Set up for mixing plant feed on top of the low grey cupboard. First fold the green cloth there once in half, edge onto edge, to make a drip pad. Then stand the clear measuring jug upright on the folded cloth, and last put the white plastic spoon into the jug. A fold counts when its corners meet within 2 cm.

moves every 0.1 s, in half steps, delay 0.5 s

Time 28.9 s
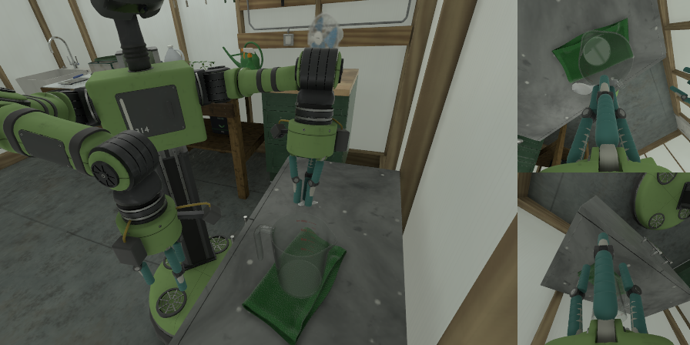C533 R454603324500600500428500569058e390536352 L514585346487597477455474415012e532548426

hold
hold
hold
hold
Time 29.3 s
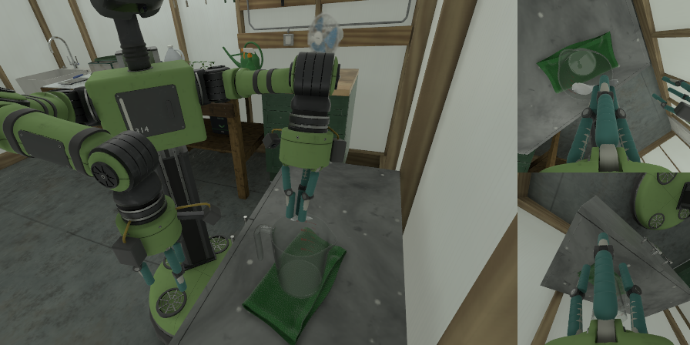C533 R453603324500600500428500569058e390536352 L511585339486595473456469416012e530548422

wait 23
L501518497
L503540496498502501500
L503570496
L504586498
L502596499
L500598500
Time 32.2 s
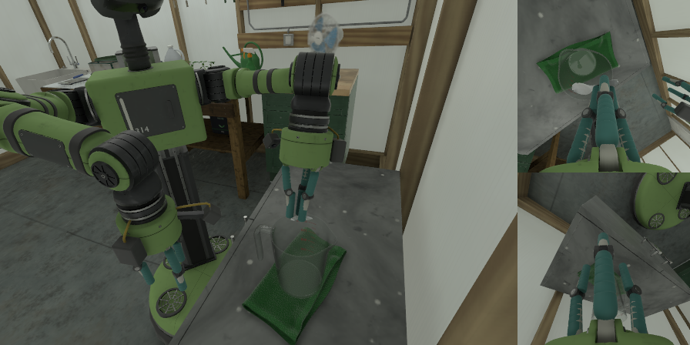C533 R453603324500600500428500569058e390536352 L511585339486595473456469416012e530548422

L500596500e503534505
L500588500
L500572500500500500500
L500554500
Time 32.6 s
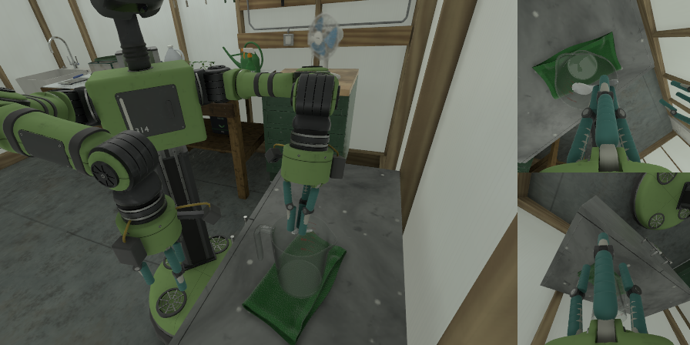C533 R454603324500600500428500569058e390536352 L512597339485595472455469416012e531555423

L498542501
L500532500
L500522500
hold
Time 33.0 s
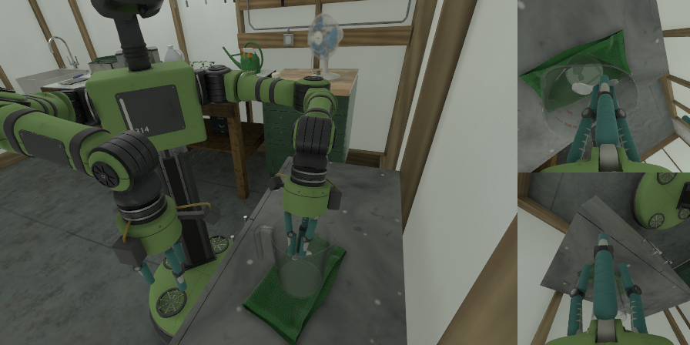C533 R453603324500600500428500569058e390536352 L512613339485595472455469416012e531561424

hold
hold
hold
hold
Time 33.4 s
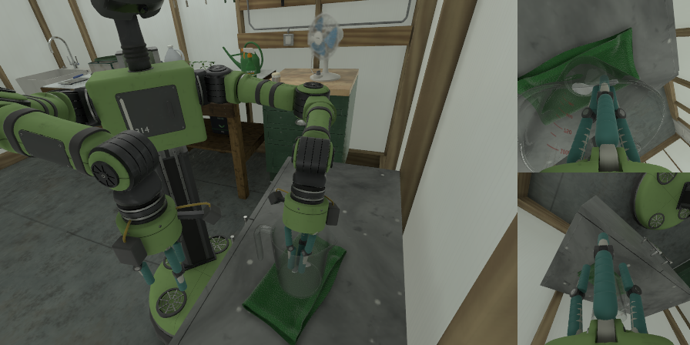C533 R453603324500600500428500569058e390536352 L512621339485595473455469416012e531564424

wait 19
L500500500500500500510
L500500500500500500507
hold
hold
hold
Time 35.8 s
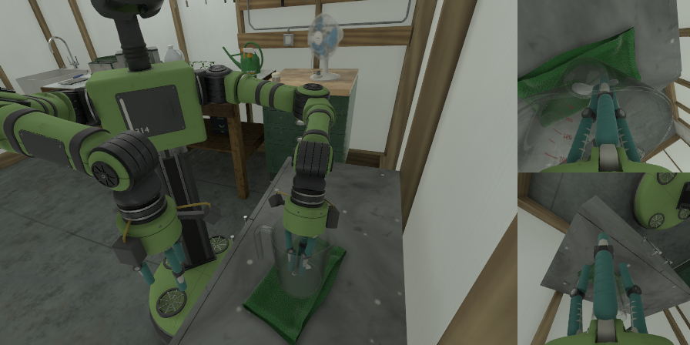C533 R454603324500600500428500569058e390536352 L512621339485595472455469416012e531564424

L500484500
L500458500
L500422500
L500394500
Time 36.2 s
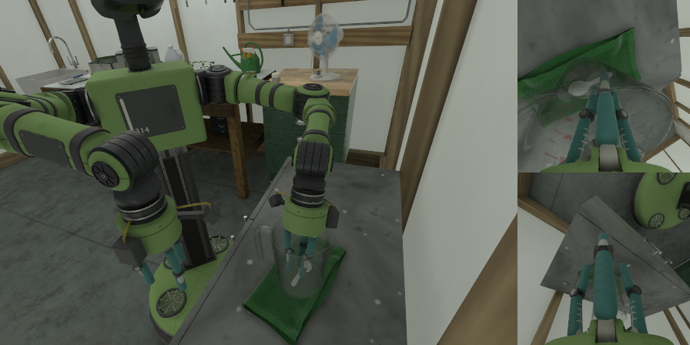C533 R454603324500600500428500569058e390536352 L512621339485595472455469416019e531564424

L501378502
L507372505502500499518e496442493
L534398525506494499500e504446512
L566436551512488496531
L595472571518484495500
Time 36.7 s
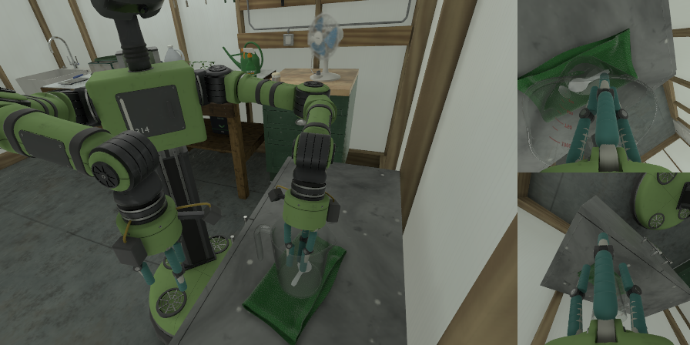C533 R454603324500600500428500569058e390536352 L512613339485595472455469416019e531560424

L607486581519482492523
L610490581519482492500
L606490579519482492515
L593490570517484493500
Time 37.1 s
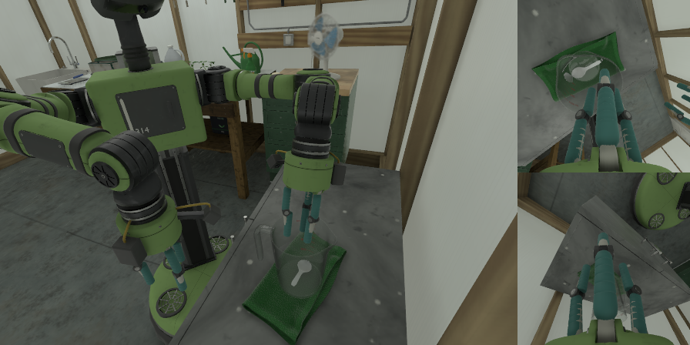C533 R453603324500600500428500569058e390536352 L515593341487596474456471415041e532551425

L577492558515488494500
L551496539512492496500
L527498520
hold
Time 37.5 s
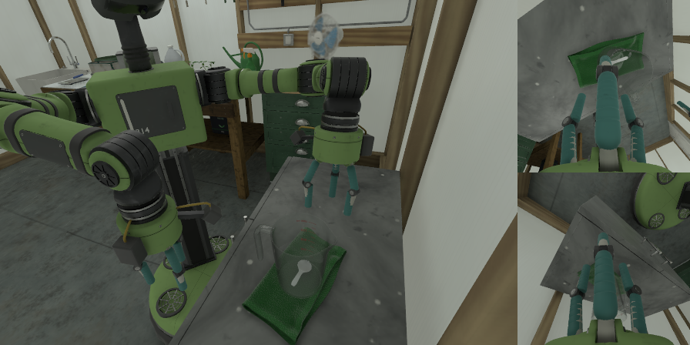C533 R454603324500600500428500569058e390536352 L533590355493598483465481408074e536550433

hold
hold
hold
hold
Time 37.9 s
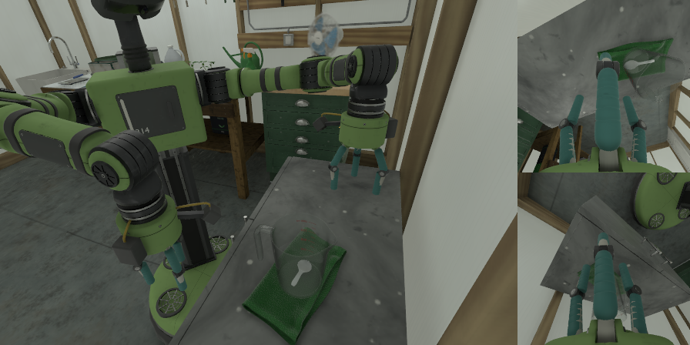C533 R454603324500600500428500569058e390536352 L546588365496600491471490405080e537549436

hold
hold
hold
hold
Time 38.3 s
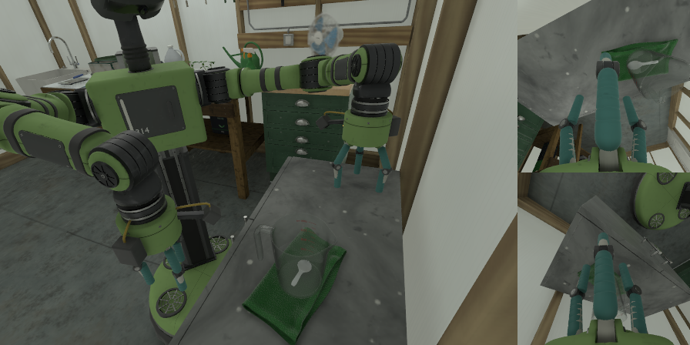C533 R453603324500600500428500569058e390536352 L546588365497600491471491405080e537549437

hold
hold
hold
hold
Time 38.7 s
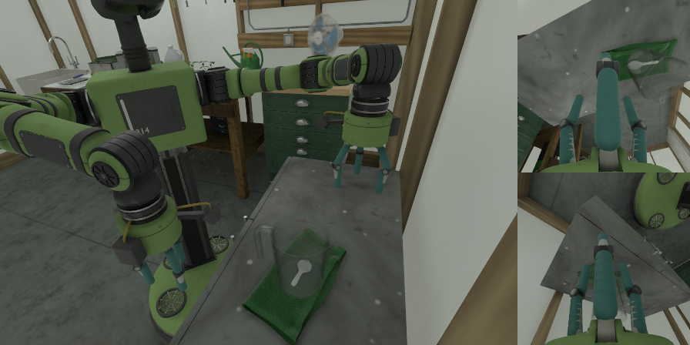C533 R454603324500600500428500569058e390536352 L546588365497600491471491405080e537549436

hold
hold
hold
hold
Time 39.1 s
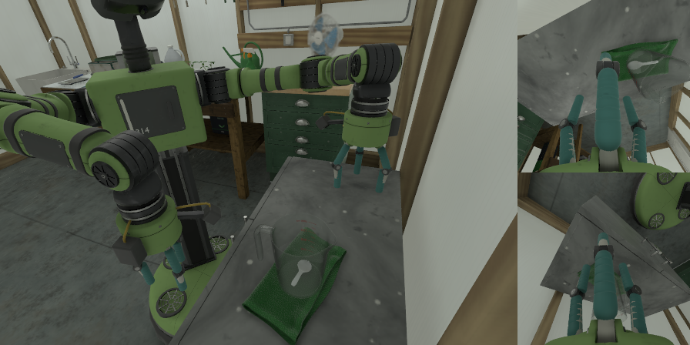C533 R454603324500600500428500569058e390536352 L546588365497600491471491405080e537549436

done
